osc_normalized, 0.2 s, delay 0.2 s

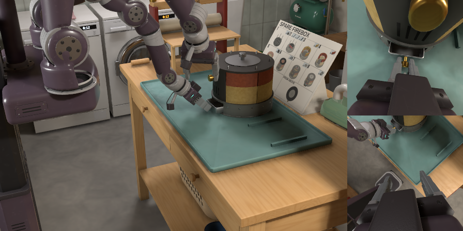R 463 -95 294, 25 36 -90, 82 -57 0, 78. L 602 196 35, 70 0 -71, 0 -100 -1, 21. Base. Camera -39 -1268 792, 29 85 -45, 94 -34 -4

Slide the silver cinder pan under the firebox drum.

[0.000, 0.000, 0.000, 0.000, 0.000, 0.000, -0.65, 0.045, 0.004, 0.000, 0.000, 0.000, 0.000, 1.00, 0.000, 0.000, 0.000]
